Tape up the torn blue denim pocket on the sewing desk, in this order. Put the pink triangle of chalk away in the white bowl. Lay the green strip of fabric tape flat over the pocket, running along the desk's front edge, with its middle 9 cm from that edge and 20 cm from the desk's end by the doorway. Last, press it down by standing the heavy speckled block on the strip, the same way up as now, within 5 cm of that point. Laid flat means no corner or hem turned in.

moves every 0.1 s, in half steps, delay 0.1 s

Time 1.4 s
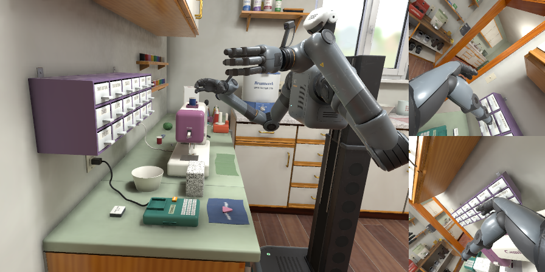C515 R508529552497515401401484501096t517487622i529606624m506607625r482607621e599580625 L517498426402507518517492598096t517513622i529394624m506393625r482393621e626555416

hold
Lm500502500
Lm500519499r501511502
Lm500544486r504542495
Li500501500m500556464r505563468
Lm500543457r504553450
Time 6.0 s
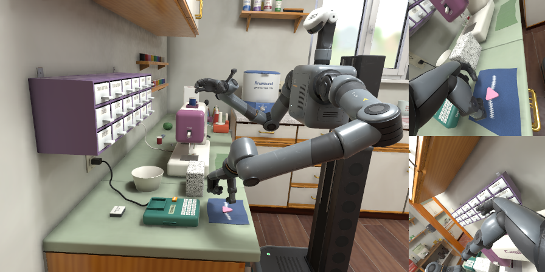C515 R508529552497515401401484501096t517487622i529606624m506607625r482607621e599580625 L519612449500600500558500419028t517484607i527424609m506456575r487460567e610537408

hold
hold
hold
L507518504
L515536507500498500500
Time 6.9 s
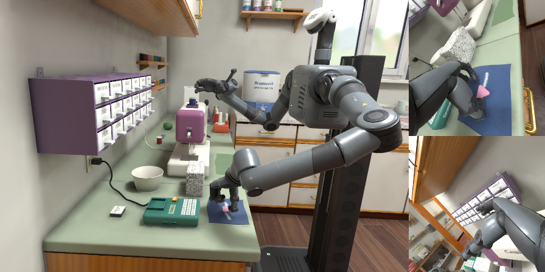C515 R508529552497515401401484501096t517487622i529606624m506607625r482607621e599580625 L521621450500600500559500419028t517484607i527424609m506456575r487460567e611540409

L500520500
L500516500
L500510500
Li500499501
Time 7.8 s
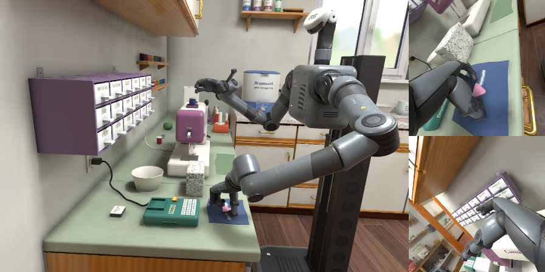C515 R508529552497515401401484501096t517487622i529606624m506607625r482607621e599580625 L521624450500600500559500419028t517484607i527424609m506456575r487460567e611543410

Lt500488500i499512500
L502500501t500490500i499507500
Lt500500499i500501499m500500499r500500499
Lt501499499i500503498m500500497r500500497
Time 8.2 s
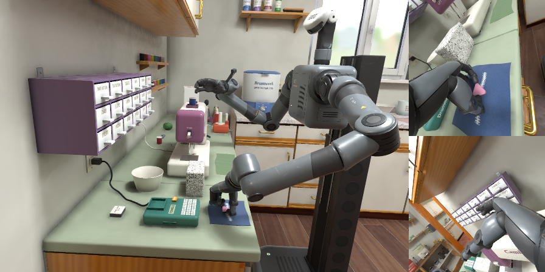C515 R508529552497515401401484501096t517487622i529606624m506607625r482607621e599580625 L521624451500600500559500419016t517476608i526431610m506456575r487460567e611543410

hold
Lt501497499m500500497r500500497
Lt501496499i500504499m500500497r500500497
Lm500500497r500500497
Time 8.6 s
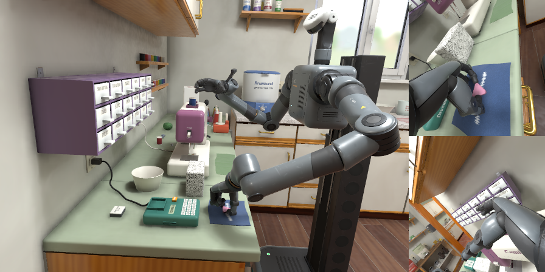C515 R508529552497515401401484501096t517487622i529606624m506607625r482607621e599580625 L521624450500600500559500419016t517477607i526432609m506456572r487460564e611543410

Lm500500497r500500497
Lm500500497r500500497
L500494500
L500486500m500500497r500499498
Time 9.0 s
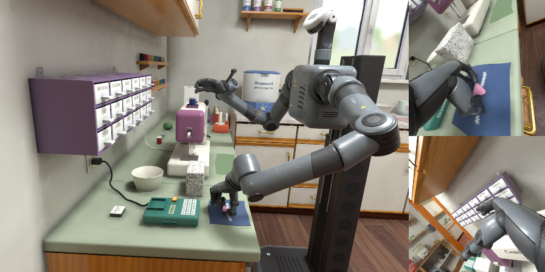C515 R508529552497515401401484501096t517487622i529606624m506607625r482607621e599580625 L521624450500600500559500419016t517476607i526432609m506456568r487460560e611543410

L500480500
L497474501
L495460503
L487444506501500503500
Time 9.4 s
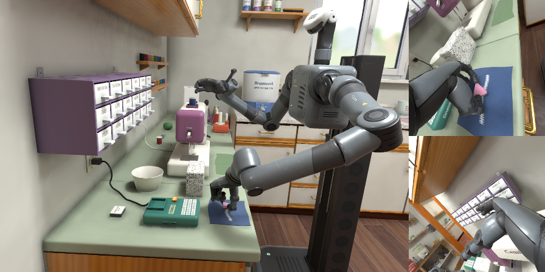C515 R508529552497515401401484501096t517487622i529606624m506607625r482607621e599580625 L521619451500600500559500419016t517476608i526432609m506456566r487459558e611540409

L471432518503494509500
L450428530505486518500
L434438540505482525500e485500501
L424448547504482527500
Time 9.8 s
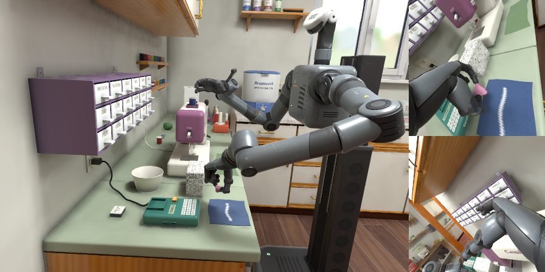C515 R508529552497515401401484501096t517487622i529606624m506607625r482607621e599580625 L510602457488599502565509425016t517476608i526432609m506456566r487459558e609534407

L419464549504482527500
L412474551505484525500
L411482553505486523500
L410488555505486523500
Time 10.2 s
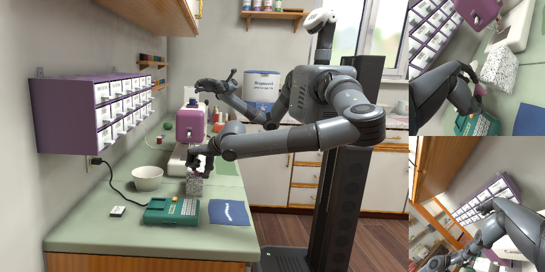C515 R508529552497515401401484501096t517487622i529606624m506607625r482607621e599580625 L493596466472596502571522433016t517476608i526432609m506456566r487459558e601537409

L410494555503484524500
L411498553503484522500e443558545
L417500549510486508500e446570556
L426506541518490491500
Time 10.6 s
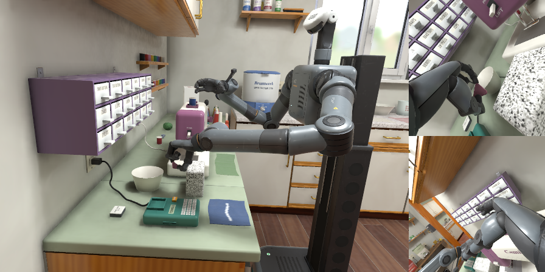C515 R508529552497515401401484501096t517487622i529606624m506607625r482607621e599580625 L473594478457590502573536442016t517476608i526432609m506456566r487459558e587547416

L429508536521496480500
L433510533523498474500
L434512533524498472500
L437512532523498474500
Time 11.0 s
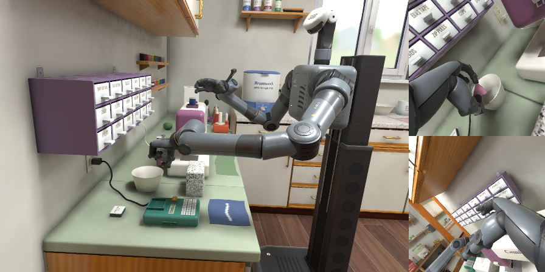C515 R508529552497515401401484501096t517487622i529606624m506607625r482607621e599580625 L458596486472595516581532451016t517476608i526432609m506456566r487459558e572555430

L444512528522498478500
L457508522516498482500
L477504512509498492500
L495500503503498499500
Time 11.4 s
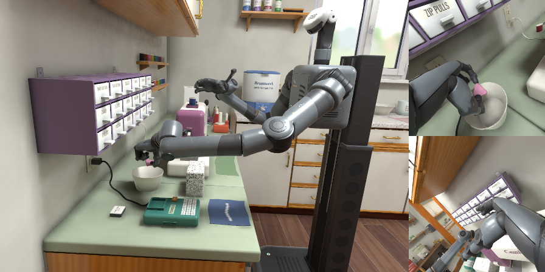C515 R508529552497515401401484501096t517487622i529606624m506607625r482607621e599580625 L447598493487595530586526456016t517476608i526432609m506456566r487459558e558555446

L503500499
hold
L499504502
L499524508
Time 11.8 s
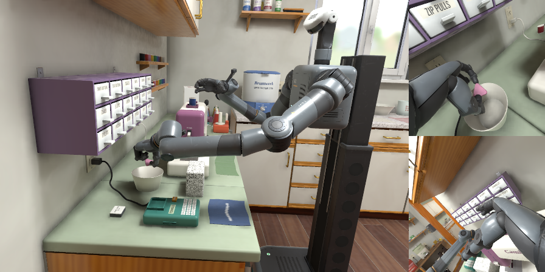C515 R508529552497515401401484501096t517487622i529606624m506607625r482607621e599580625 L447598492487594530586526456016t517476608i526432609m506456566r487459558e558554447

L500542513
L501548511
L499542508
L501542504
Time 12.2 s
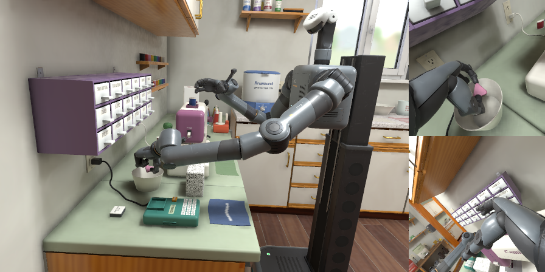C515 R508529552497515401401484501096t517487622i529606624m506607625r482607621e599580625 L447607495487594530586526456016t517476608i526432609m506456566r487459558e557557450

L500540500
L500536500
L500526500
L500514500
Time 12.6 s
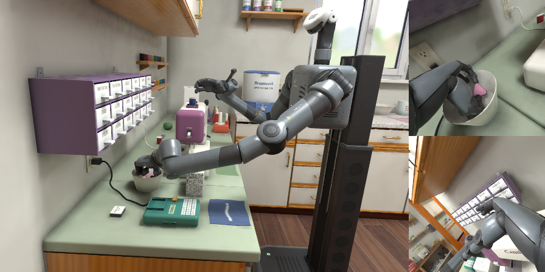C515 R508529552497515401401484501096t517487622i529606624m506607625r482607621e599580625 L447615495487594530586526456016t517476608i526432609m506456566r487459558e557559455

hold
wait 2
Lt500498499i500502499
Lt500500499i500501500
Lt500501500i500499500
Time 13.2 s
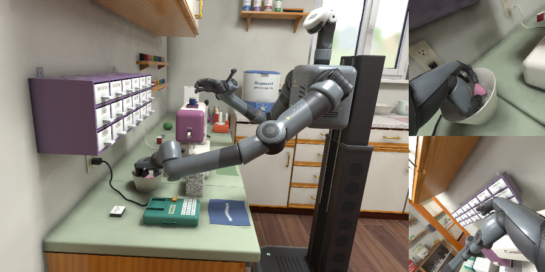C515 R508529552497515401401484501096t517487622i529606624m506607625r482607621e599580625 L447616495487594530586526456016t517476608i526432609m506456566r487459558e557560456

Lt500502500i500498500
Lt500503500i500497500
Lt500503500i500496500
Lt500503500
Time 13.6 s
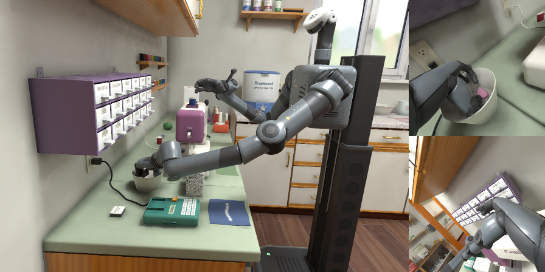C515 R508529552497515401401484501096t517487622i529606624m506607625r482607621e599580625 L447616495487594530586526456019t517478608i526431608m506456566r487459558e557560456

Li500496500
L502490501t500502500i500496501
L502474501
L501452498t500501500
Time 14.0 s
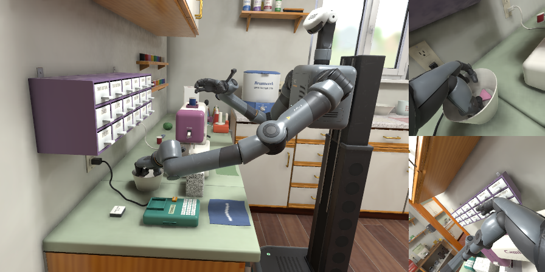C515 R508529552497515401401484501096t517487622i529606624m506607625r482607621e599580625 L447615495487594530586526456023t517481608i526427609m506456566r487459558e557560456

L503432499t500499500i500501500m500500504r500501504
L513418500i500501500m500500506r500501506
L528414499m500500506
L540422499m500500505r500500504
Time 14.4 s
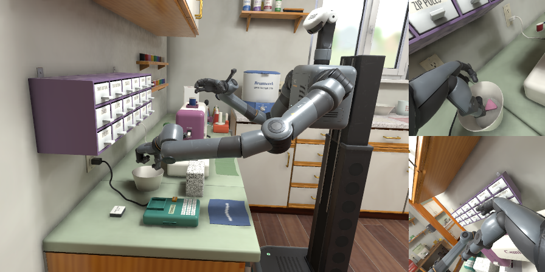C515 R508529552497515401401484501096t517487622i529606624m506607625r482607621e599580625 L449599495486595530586526457022t517480608i526428609m506456570r487460563e558556447

L545438498m500500504r500500503
L534456499e521492467
L515482499
hold
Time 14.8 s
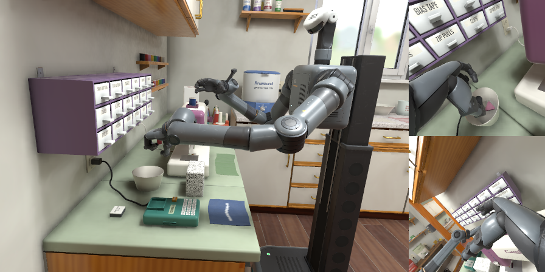C515 R508529552497515401401484500096t517487622i529606624m506607625r482607621e599580625 L457587495486594530586526457022t517480608i526428609m506456575r487460566e564552436

hold
hold
Lt500501501i500499502m500500501
Lt500505508i500492510m500499512
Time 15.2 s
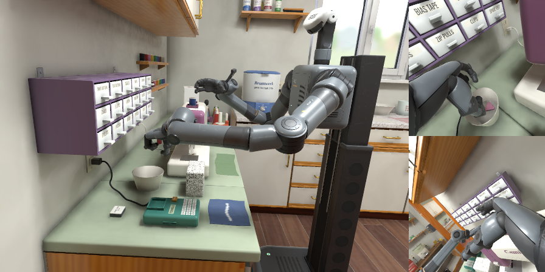C515 R508529552497515401401484501096t517487622i529606624m506607625r482607621e599580625 L457587495487594530586526456022t517480608i526428609m506456575r487460566e564552436

Lt499516514i502480515m500490531
Lt500527514i502473512m500462546
Lt500526507i502479505m500440537
Lm500455519
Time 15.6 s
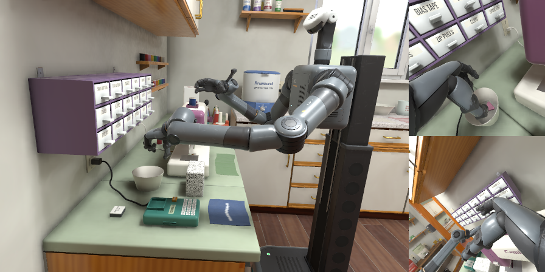C515 R508529552497515401401484501096t517487622i529606624m506607625r482607621e599580625 L457588495487594530586526456065t517501624i528402625m506436616r487460566e564552436

Lt500508498i501494499m500473502
Lm500488499
Lm500492499
L518498502497504503500t500494502i499506501m500507500
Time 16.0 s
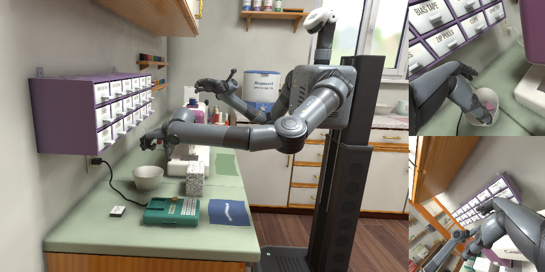C515 R508529552497515401401484501096t517487622i529606624m506607625r482607621e599580625 L457587495487594530586526456096t517512622i529395624m506396625r487460566e564552436

L549498504492510510500t500489502i499511501m500511500
L578498505487516515500t500489501i499510500m500511499
L601496508484520518500t500488500i499507499m500511500
L610496511483524520500t500490500i499507499m500512500
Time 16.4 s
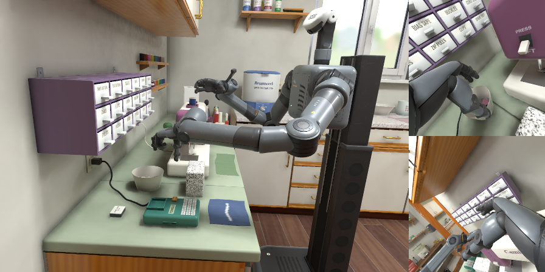C515 R508529552497515401401484501096t517487622i529606624m506607625r482607621e599580625 L469587495481595524580529447079t517502624i528407625m506406624r487460566e571552429

L610496511484524518500t500489500i499511500m500512500
L610498511484522518500t500488500i499511500m500512500
L611502515484522518500t500489500i499511500m500505500
L608506523484524518500t500491500i500504500m500505500
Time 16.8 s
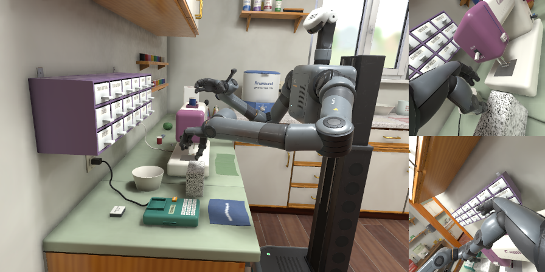C515 R508529552497515401401484500096t517487622i529606624m506607625r482607621e599580625 L493587498470594516565532431052t517488624i527419625m506421625r487460566e587547417

L604508530481524519500t500498500i500505500m500504500
L594512535482526515500t500498500
L577514542485526506500t500498500i500503500e509486492
L561518545487528496500t501491499i500506499m500504499r500500498
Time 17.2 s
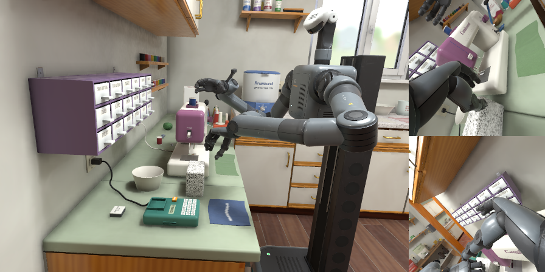C515 R508529552497515401401484501096t517487622i529606624m506607625r482607621e599580625 L517589506460591510544528415041t517483624i526425625m506425625r487460566e598541411

L545520548488530486500t500499500i500501500m500501500r500500501
L534522555488530479500m500499500r500500501
L528526562488530477500
L528532570490530478500
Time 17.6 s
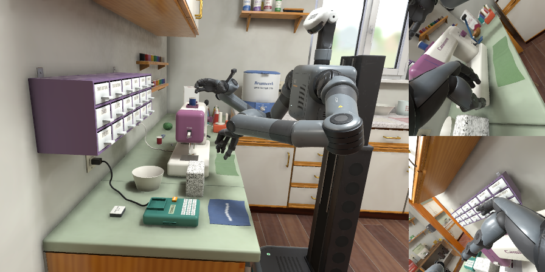C515 R508529552497515401401484501096t517487622i529606624m506607625r482607621e599580625 L525593516472596509529517406038t517480624i526426625m506426624r487460567e591544414

L525536578490530480500i500499500
L519542576490528480500
L512550567490528480500
L505550554492526480500
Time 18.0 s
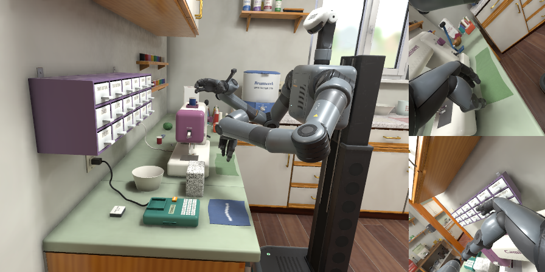C515 R508529552497515401401484501096t517487622i529606624m506607625r482607621e599580625 L530603532490599505509506401040t517481624i526425625m506425624r487460567e577555426

L501542540492522485500
L500530525495514490500
hold
hold
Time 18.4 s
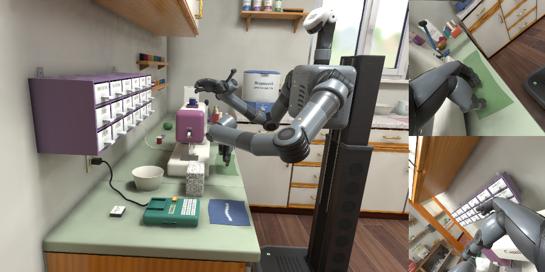C515 R508529552497515401401484501096t517487622i529606624m506607625r482607621e599580625 L531611540501600501495501400040t517481624i526425625m506425624r487460567e568560439

hold
hold
hold
L500520500
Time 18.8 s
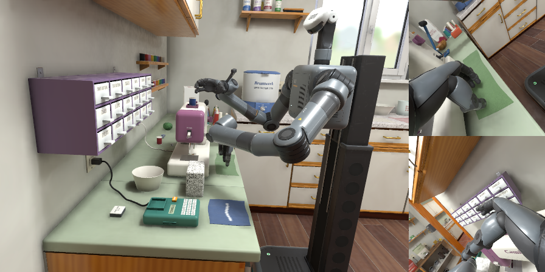C515 R508529552497515401401484501096t517487622i529606624m506607625r482607621e599580625 L531611540500600501495501400040t517481624i526425625m506425624r487460567e568560439

L503538499
L505538497
L503530499
L500524500
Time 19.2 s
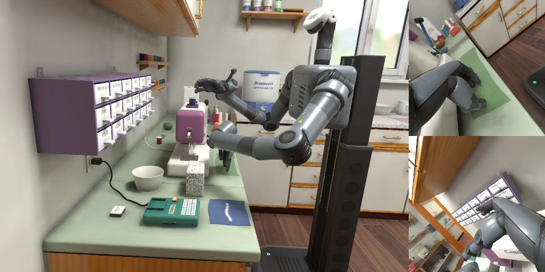C515 R508529552497515401401484501096t517487622i529606624m506607625r482607621e599580625 L531617539500600501495501400040t517481624i526425625m506425624r487460567e569563440

L500520500
hold
hold
L501512498t500499500
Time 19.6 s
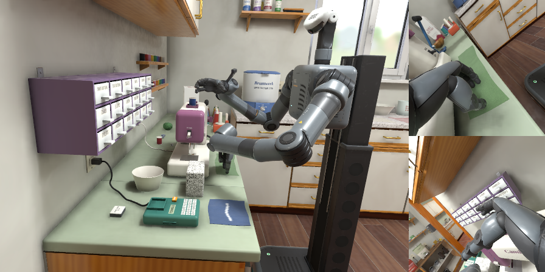C515 R508529552497515401401484501096t517487622i529606624m506607625r482607621e599580625 L531620540500600501495501400041t517482624i526425625m506425624r487460567e570564440

hold
Lt500496500i500503500m500503500
Lt500495500i499505500m500505500
hold
Lt500494500i499506500m500505500
L501510498i499506500m500505500
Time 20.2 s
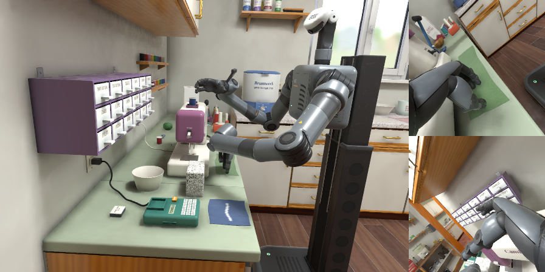C515 R508529552497515401401484501096t517487622i529606624m506607625r482607621e599580625 L531620540500600501495501400036t516482624i526429625m506430624r487460567e570564440

Lt500494500i499506500m500505500
Lt500493500i499506500m500505500
Lt501493499i499506499m500505500
Lt501492499i499506499m500505500
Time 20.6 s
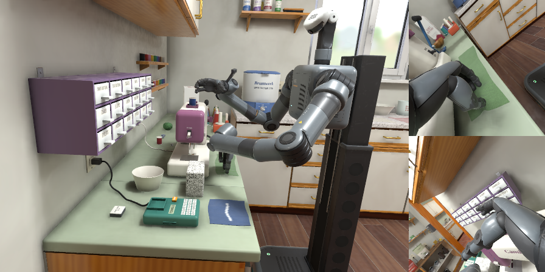C515 R508529552497515401401484501096t517487622i529606624m506607625r482607621e599580625 L531619539500600501495501400027t516480624i525437625m506436625r487460567e570563440

L500508500t501491499i499506500m500505500
L500508500503500499500m500505500
Lt500493500i500504500m500505500
Lt500494500i499506500m500505500
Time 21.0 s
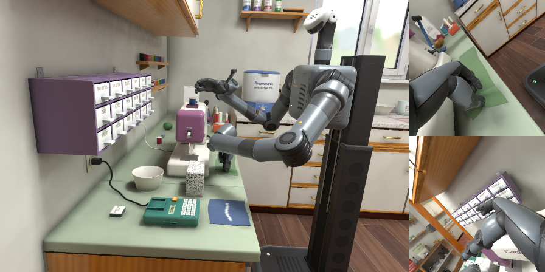C515 R508529552497515401401484501096t517487622i529606624m506607625r482607621e599580625 L531620539500600501495501400016t517475624i524442625m506442625r487460567e570564440

L500508500502500501500t500493500m500505500
L500506500t500492499i499506500m500505500
Lt500491499i499506499m500505500
L500506500504500499500t500491499m500505500
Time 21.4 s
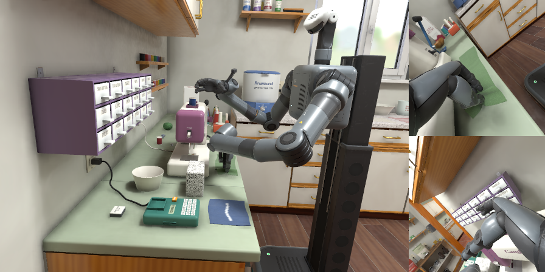C515 R508529552497515401401484501096t517487622i529606624m506607625r482607621e599580625 L531619539500600501495501400006t516470624i524448625m506448625r487460567e570564440

L500504500m500504500
L500502500t501494500
L502492501498500499500t501493500
L500482500494500500500t501492499
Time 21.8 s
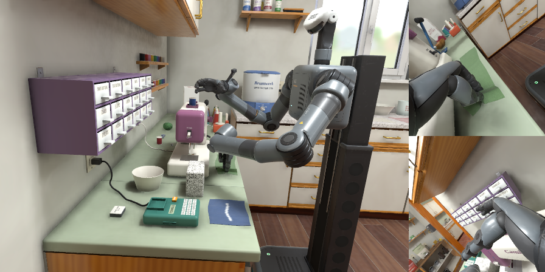C515 R508529552497515401401484501096t517487622i529606624m506607625r482607621e599580625 L531619539500600503495503400000t516465624i524451625m506452625r487460567e571564440

L500472500491500501500t501496499m500502499
L501466498491500501500t501487496i499508497m500506497r500500498
L499464496489500501500t502479492i499512495m500510494r500500497
L498466493487500500500t503473489i499515494m500512493
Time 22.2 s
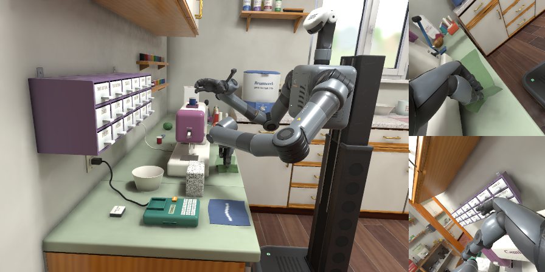C515 R508529552497515401401484501096t517487622i529606624m506607625r482607621e599580625 L531612538499600495495495400000t516464624i524449625m506453625r487460565e566559440

L495472482485500499500r500500497
L492480466481500500500r500500497
L488488446477500501500r500500497
L485496430472502501500r500500497
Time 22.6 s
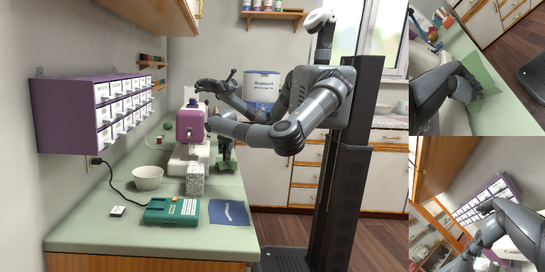C515 R508529552497515401401484501096t517487622i529606624m506607625r482607621e599580625 L530608533499599483495483402000t516464624i524450625m506453625r487460562e564555439

L484500421470502501500r500500497
L482500420470502501500
L484502419470502503500r500499497
L486502420470502503500
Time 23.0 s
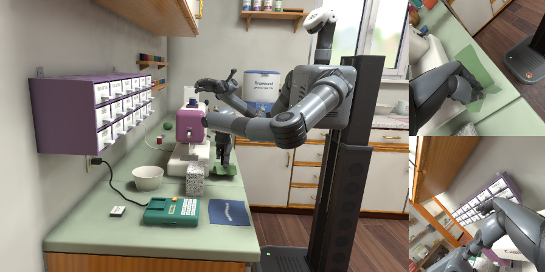C515 R508529552497515401401484501096t517487622i529606624m506607625r482607621e599580625 L526607514498592462494462408000t516464624i524450625m506453625r487460559e563548434

L488500427480500502500
L493500439492500499500r500499499
L497500463r500498499
L500500487
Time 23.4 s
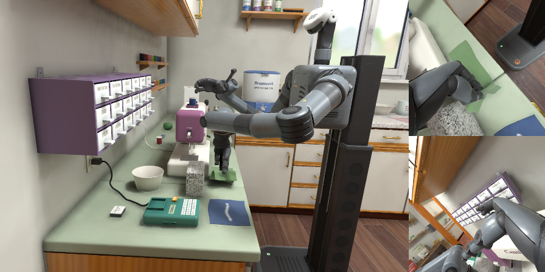C515 R508529552497515401401484501096t517487622i529606624m506607625r482607621e599580625 L524608499497587451494451413000t516464624i524450625m506453625r487458557e565543429

hold
hold
hold
hold
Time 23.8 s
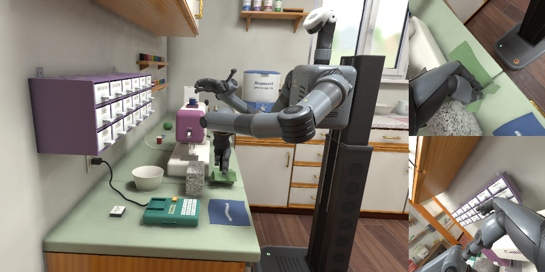C515 R508529552497515401401484501096t517487622i529606624m506607625r482607621e599580625 L524607499497587451494451413000t516464624i524450625m506453625r486457556e566542428

hold
hold
L500500473500498500500
L501500439
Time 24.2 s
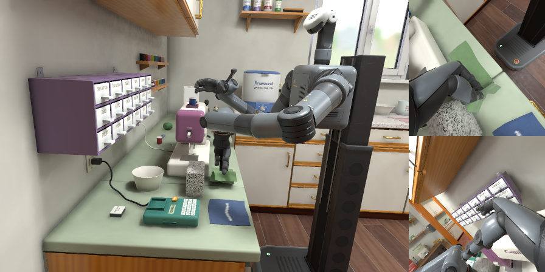C515 R508529552497515401401484501096t517487622i529606624m506607625r482607621e599580625 L524607498497587451494451413000t516464624i524450625m506453625r486457556e566542428

L502500417500498500500
L503500406500498500500
L501500401500498500500
L501502401500496500500
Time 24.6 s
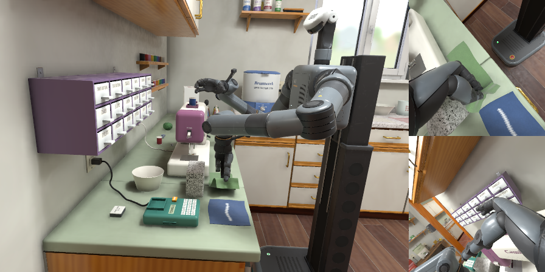C515 R508529552497515401401484500096t517487622i529606624m506607625r482607621e599580625 L525608479498587451496451413000t516464624i524450625m506453625r486457556e575537419

L501502401
L501500401498498499500
L501500401
L500500403
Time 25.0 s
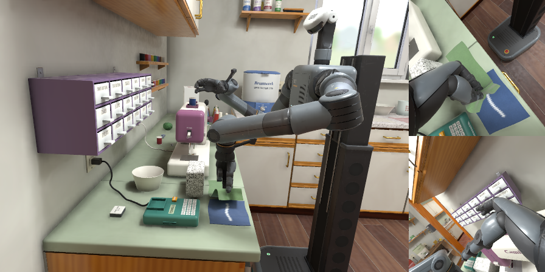C515 R508529552497515401401484501096t517487622i529606624m506607625r482607621e599580625 L525608455499587451497451413000t516464624i524450625m506453625r486457556e588527410

L498500409
L498502415
L498510430
L497518444
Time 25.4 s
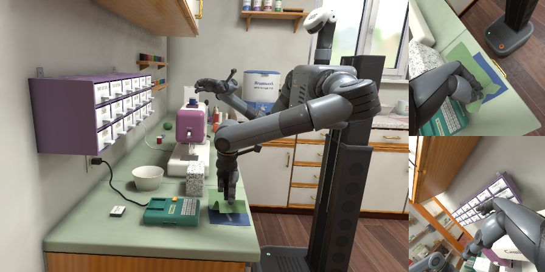C515 R508529552497515401401484501096t517487622i529606624m506607625r482607621e599580625 L525608438499587451497451413000t516464624i524450625m506453625r486457556e593522409

L499522460
L500520468
L499520483
L499520496502500501500
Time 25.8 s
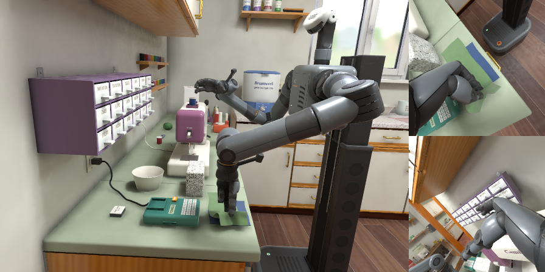C515 R508529552497515401401484501096t517487622i529606624m506607625r482607621e599580625 L524613429499587450497450413000t516464624i524450625m506453625r486457556e595523408

L501518503515500501500
L501516503527500500500
L501512503534500500500
L499512502536498499500
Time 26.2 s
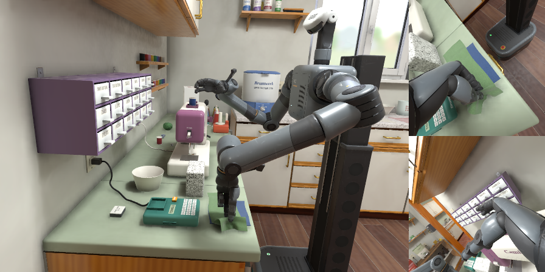C515 R508529552497515401401484501096t517487622i529606624m506607625r482607621e599580625 L524617430499593463497463407000t516464624i524450625m506453624r486457556e596526408

L498510499538500500500
L501510498538500500500
L502508494538500500500
L502508494534500499500
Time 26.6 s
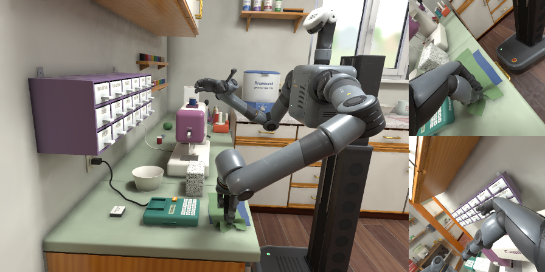C515 R508529552497515401401484501096t517487622i529606624m506607625r482607621e599580625 L524619431500600491497491400000t516464624i524450625m506453624r486457556e598532409

L499504497521500499500
L500502500
hold
hold
